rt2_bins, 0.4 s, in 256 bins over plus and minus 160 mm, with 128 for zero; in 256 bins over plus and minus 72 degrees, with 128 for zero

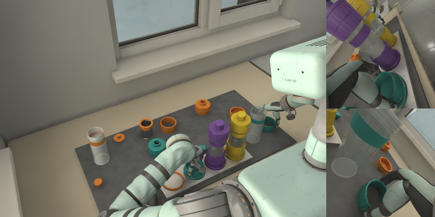R 432 -341 42, -1 0 -100, 93 36 -1, 66, tips 13 1 104, 18 79 105, 4 79 105. L 370 47 50, 0 0 -100, -55 84 0, 61, tips 12 1 105, 17 -73 105, 4 -74 105. Base. Camera -180 427 886, 69 -33 -65, -45 -89 -3

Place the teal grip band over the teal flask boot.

0 128 128 126 128 128 128 104 128 132 128 128 126 128 128 127 128 127 128 125 128 128 128 108 128 130 127 128 126 128 128 127 127 128 128 128
